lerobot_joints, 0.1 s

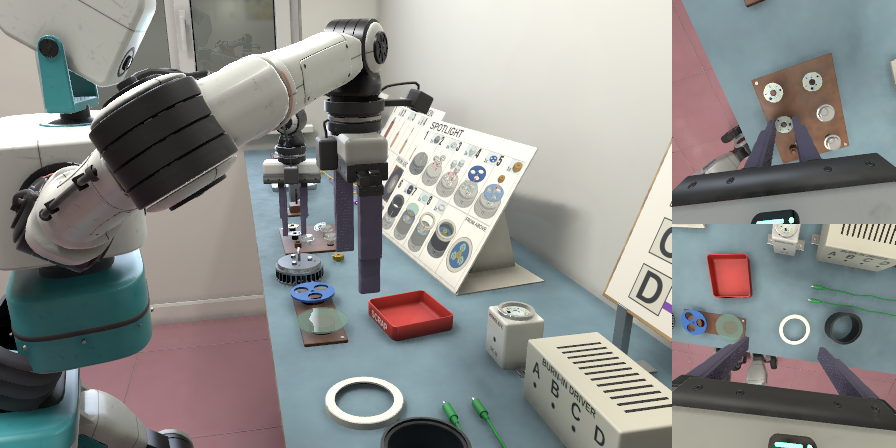R joints 147 62 -124 109 -61 100 -127, 379 -326 971, 0 0 -100, -20 -98 0, 128. L joints 116 47 -123 94 -73 77 -72, 493 288 808, 0 0 -100, 93 -37 0, 31. Torso joints 217. Base. Camera 103 -953 1243, 35 88 -31, 93 -38 -2
{"right_j1.pos": 147.1, "right_j2.pos": 62.1, "right_j3.pos": -124.1, "right_j4.pos": 108.6, "right_j5.pos": -61.3, "right_j6.pos": 99.5, "right_j7.pos": -127.5, "right_grip.pos": 100, "left_j1.pos": 116.2, "left_j2.pos": 47.4, "left_j3.pos": -122.6, "left_j4.pos": 93.6, "left_j5.pos": -73.0, "left_j6.pos": 77.1, "left_j7.pos": -72.3, "left_grip.pos": 24, "t1.pos": 217.0, "forward.pos": 0.0, "left.pos": 0.0, "turn_left.pos": 0.0}

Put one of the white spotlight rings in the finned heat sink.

{"right_j1.pos": 147.1, "right_j2.pos": 62.1, "right_j3.pos": -124.1, "right_j4.pos": 108.6, "right_j5.pos": -61.3, "right_j6.pos": 99.5, "right_j7.pos": -127.5, "right_grip.pos": 100, "left_j1.pos": 118.2, "left_j2.pos": 47.1, "left_j3.pos": -122.0, "left_j4.pos": 93.4, "left_j5.pos": -71.5, "left_j6.pos": 79.2, "left_j7.pos": -66.3, "left_grip.pos": 20, "t1.pos": 217.1, "forward.pos": -0.1, "left.pos": 0.0, "turn_left.pos": 0.0}
